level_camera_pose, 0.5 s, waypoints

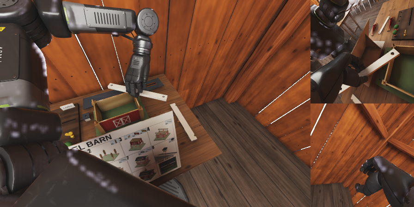R 498 134 166, 10 86 49, 18 -50 84, 40, tips 15 20 124, 21 74 125, 4 74 125, -12 75 122, -27 77 109. L -77 337 333, 0 100 5, 30 -5 95, 17, tips 15 -32 126, 22 -64 124, 3 -64 123, -10 -40 66, -22 -39 60. Base. Head 22 51. Camera 1425, 0 79 62, 100 1 0
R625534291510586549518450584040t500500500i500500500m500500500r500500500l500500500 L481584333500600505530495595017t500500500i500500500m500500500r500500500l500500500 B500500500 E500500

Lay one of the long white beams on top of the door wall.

R624533291510586549518450585040i500499500 L457609330497600507469493595002t500484495i500507498m501507497 E500499
